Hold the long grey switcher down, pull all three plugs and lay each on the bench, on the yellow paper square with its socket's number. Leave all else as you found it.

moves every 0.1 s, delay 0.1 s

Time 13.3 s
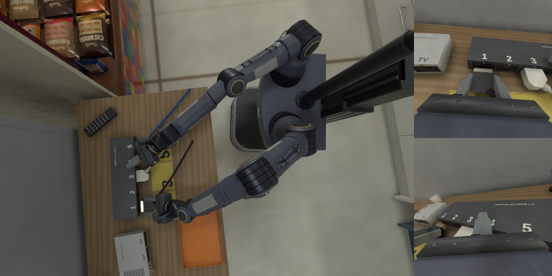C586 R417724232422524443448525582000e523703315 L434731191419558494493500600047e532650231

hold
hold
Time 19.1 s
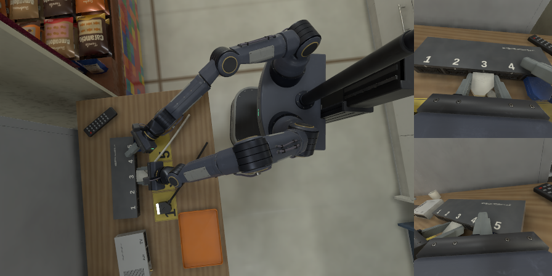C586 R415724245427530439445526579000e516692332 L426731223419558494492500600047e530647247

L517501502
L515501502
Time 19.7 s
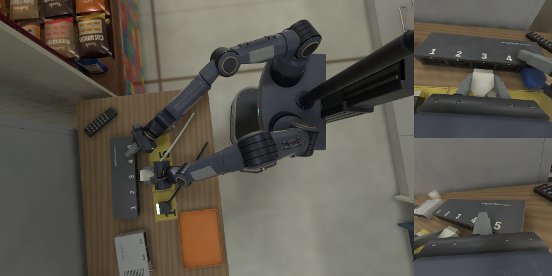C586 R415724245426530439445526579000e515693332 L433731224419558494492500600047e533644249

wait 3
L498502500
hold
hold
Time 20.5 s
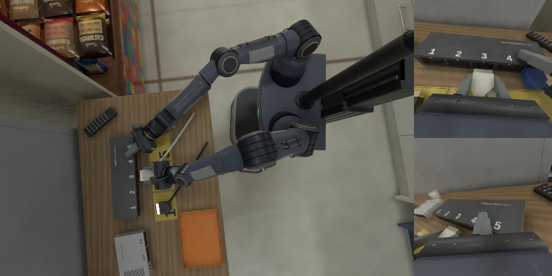C586 R415724245426530439445526579000e515693332 L432731224419558494492500600047e532644249

R503516501503502495500 L505502499
R503498501503503496500 L508501498
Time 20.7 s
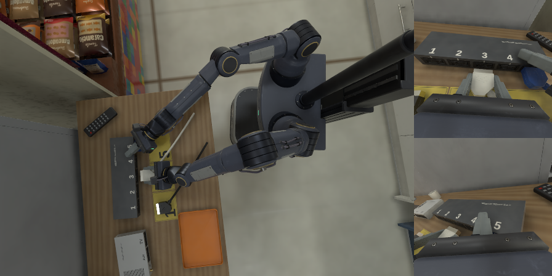C586 R415724245426530440445526580000e516691331 L433732223419559494492500600047e533644249

R505482501503504497500e509474491 L511499499
R510479504505507498500e517462484 L515498498
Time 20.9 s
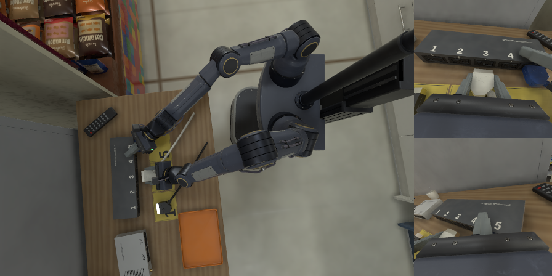C586 R415722245425533442448525582000e517687330 L435733223419559494493500600047e534643249

R515486509507511497500e522460479 L518496498
R516497513509515496500e523469478 L519499499
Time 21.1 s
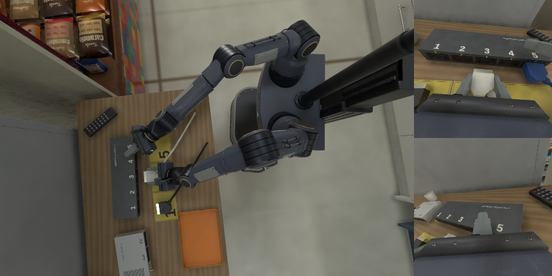C586 R418719246422536449454522586000e522678325 L438732222419558494493500600047e535641250

R516501515510516496500e521477480 L518501498
R517502515511516496500 L516502499
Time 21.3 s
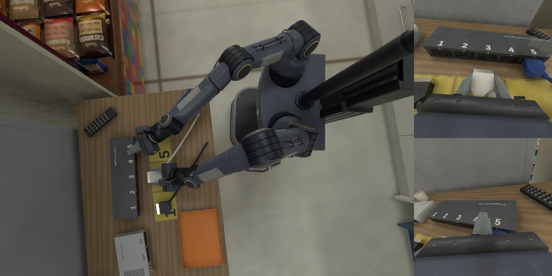C586 R421719249418542461465517592000e527673321 L442732222419558494492500600047e537640250

R518501514511515496500 L514503499
R517502512510514496500 L510505500
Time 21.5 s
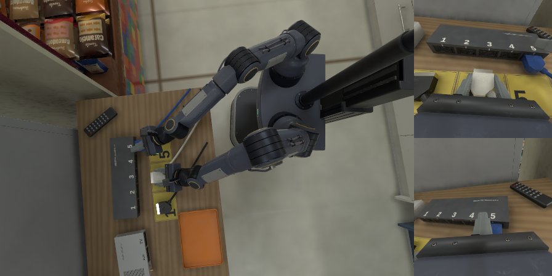C586 R424719252416547473475511596000e530669318 L445733221419558494493500600047e538639251

R516502512509514496500 L506505500
R514502510507512497500 L503505501
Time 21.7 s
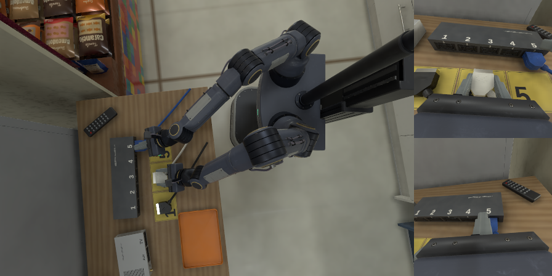C586 R427719254415550485485505599000e532669315 L446734221419559494492500600047e537639251

R511501507505508498500 L502504500
R506500504503504499500
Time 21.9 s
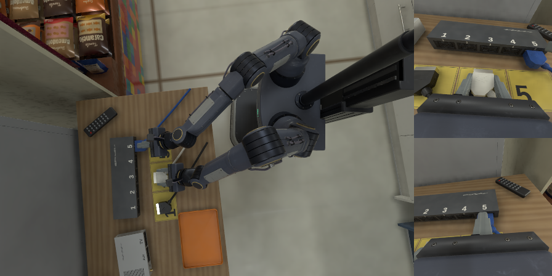C586 R430720255415552492492501600000e534669314 L446735221419558494493500600047e537640251

hold
hold
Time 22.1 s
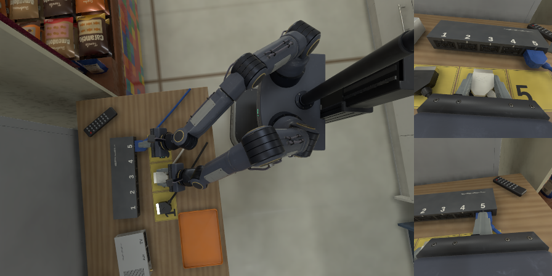C586 R430719256415553494493500600000e534669313 L446735221419558494493500600047e536640251

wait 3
R500500501
hold
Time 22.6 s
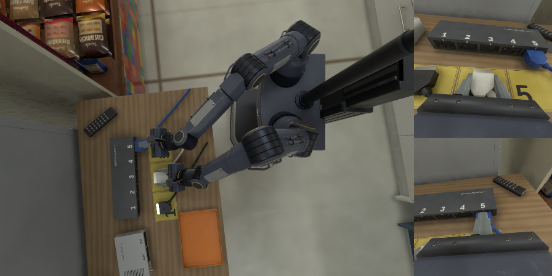C586 R430720255415553494493500600000e534669313 L446735221419558494493500600047e536640251

R500500501
hold
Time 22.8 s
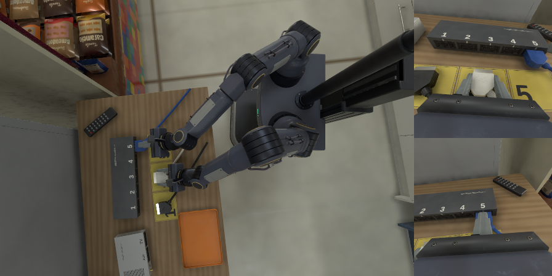C586 R430720255415553494493500600000e534670313 L446735221419558494493500600047e536640251

hold
R501499501500500500540 L501501501500500500521
R501499501500500500540
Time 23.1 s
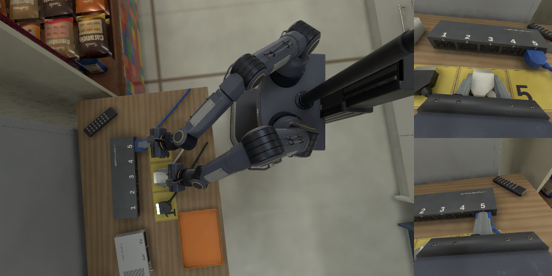C586 R430720255415553494493500600000e533670313 L446735221419558494492500600047e536640251

R501499501500500500540
R501499501500500500540
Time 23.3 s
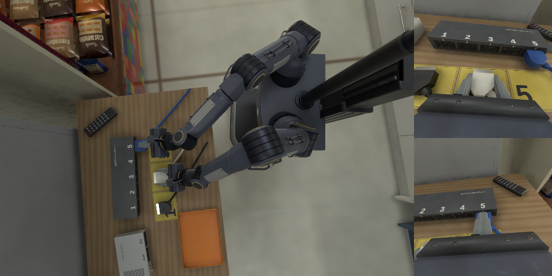C586 R430720255415553494493500600012e533670313 L446735221419558494492500600047e536640252

R501499501500500500540
R501499501500500500540
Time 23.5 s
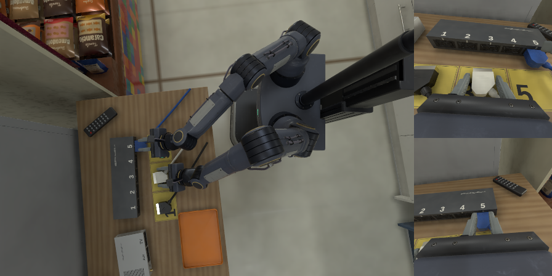C586 R430720255415553494493500600041e533670313 L446735221419558494492500600068e536640252

R501499501500500500527
hold
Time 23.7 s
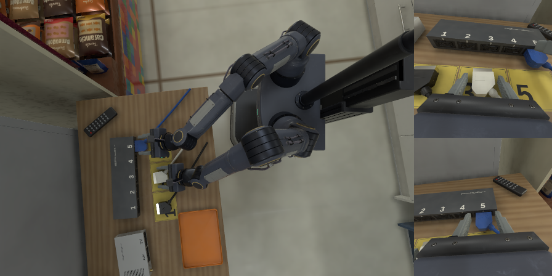C586 R430720255415553494493500600068e533670313 L446735221419558494492500600068e536640252

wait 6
R502499501 L502498501
L503497501
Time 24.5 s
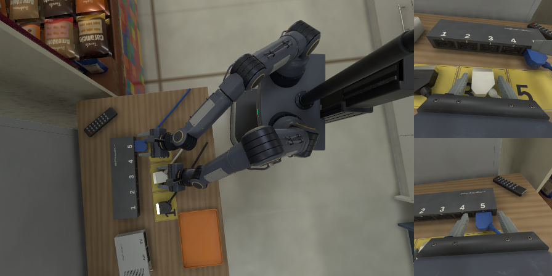C586 R430720255415553494493500600068e533670313 L446735221419558494493500600068e536640252

R502498501 L503497501
hold
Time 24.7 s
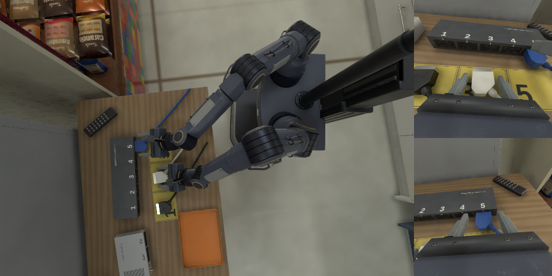C586 R430720255415553494493500600068e533670313 L447735221419558494492500600068e537640252

hold
hold
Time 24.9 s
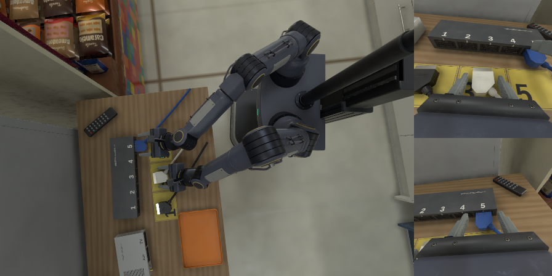C586 R430720255415553494493500600068e534669313 L447735221419558494492500600068e537640252

R500501501 L501489500
R499503501 L501478499
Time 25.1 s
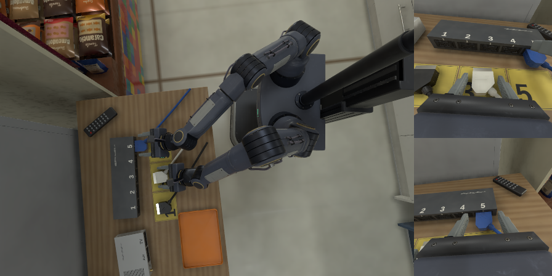C586 R430720255415553494493500600068e533670313 L447734221419559494493500600068e538639251

R498505501 L498465498500501500500
R498506501 L493459498499502500500
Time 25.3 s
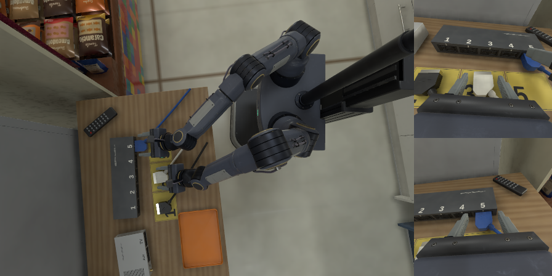C586 R429721255415553494493500600068e533671313 L446727221419559495493500600068e543636247

R498507500 L477464497496503500500e512498480
R497508500 L460476498495505501500e487510494
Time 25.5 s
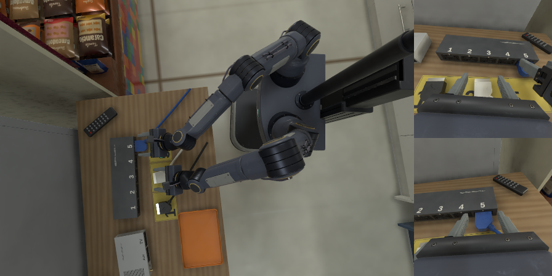C586 R429723255415553494493500600068e532672313 L443719220419558495495502600068e547634242

R496508501 L449491499494507501500
R496506501 L448499500493507501500
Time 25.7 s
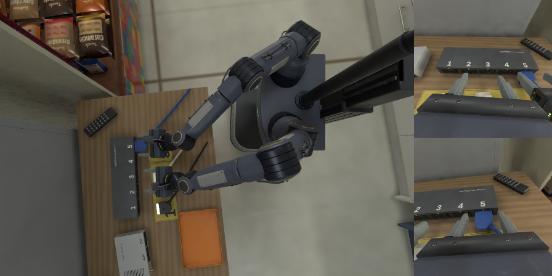C586 R427725255415553494493500600068e532674312 L432717219418557496500506600068e541638244

R498507501 L449502501493507501500
R498507501 L451503501494507501500
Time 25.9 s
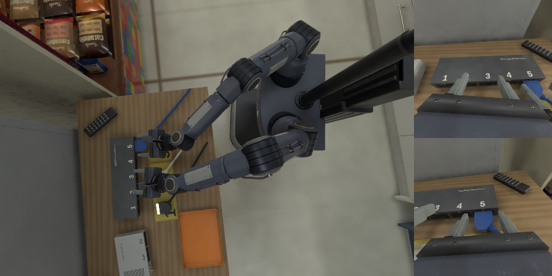C586 R427726255415553494493500600068e531676312 L420717219418557497505511599068e532644247

R497506501 L465508501496505500500
R497507501 L479514501497503500500
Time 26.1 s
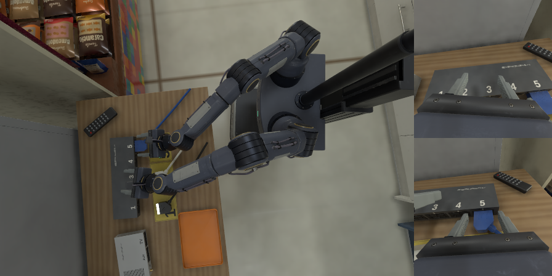C586 R426728255415553494493500600068e531677312 L412719219418557499509514599068e525651249

R498507501 L491516501498502501500
R498505501 L498515501
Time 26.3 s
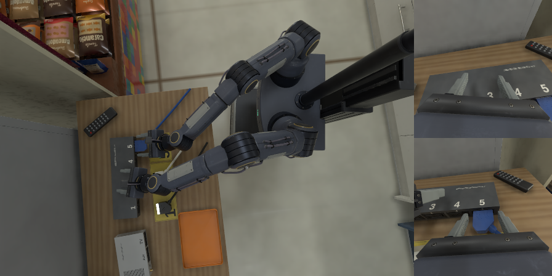C586 R425730255415553494493500600068e530679312 L410722219418557499510516598068e523654248

R499505500 L501513501
R499504500 L501515502
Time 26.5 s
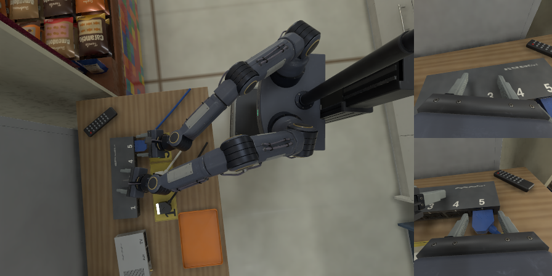C586 R425731255415553494493500600068e530681311 L410723219417555500510515598068e523655246

L501516501
R499501501
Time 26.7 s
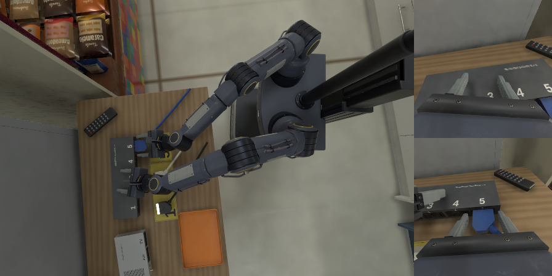C586 R425731255415553494493500600068e529682311 L410723219416554500510514599067e523655245

hold
hold
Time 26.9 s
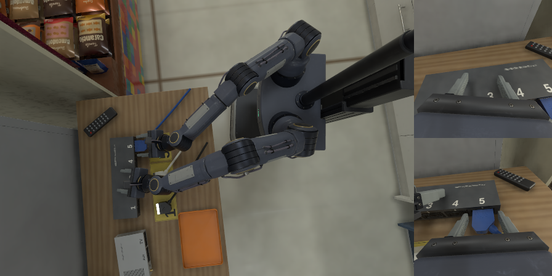C586 R424731255415553494493500600068e529682311 L410723219416554501510513599067e523655245

hold
hold
R500499501
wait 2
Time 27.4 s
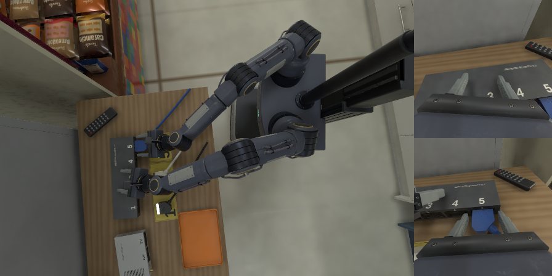C586 R424731255415553494493500600068e529682311 L410723219416554501510513599067e523655245

R499499500500500500466 L501518502
L501520502
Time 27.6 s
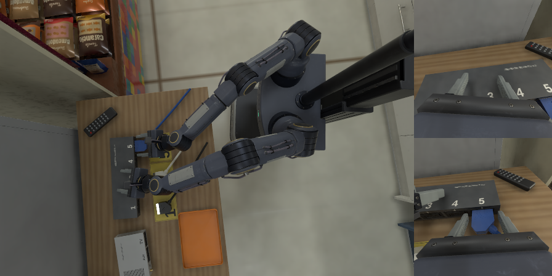C586 R424731255415553494493500600068e529683311 L410723219416554501510513599067e523655244

L501523502
L501525502
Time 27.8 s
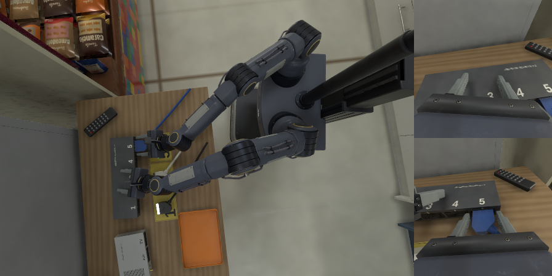C586 R424731255415553494493500600048e529683311 L410723219415553501510513599067e523655244

hold
R499500501 L501526502
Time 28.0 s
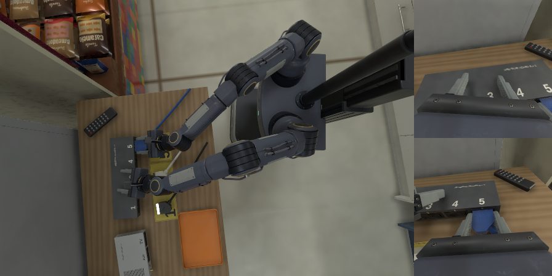C586 R424731255415553494493500600047e529683311 L410723219415553502510512599067e523655243

hold
hold
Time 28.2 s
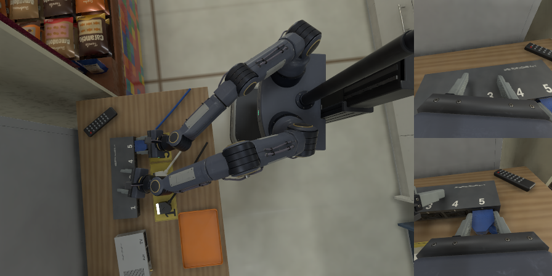C586 R424731255415553494493500600047e529683311 L410723219415553502510512599067e523655243

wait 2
R503500501
R507500501
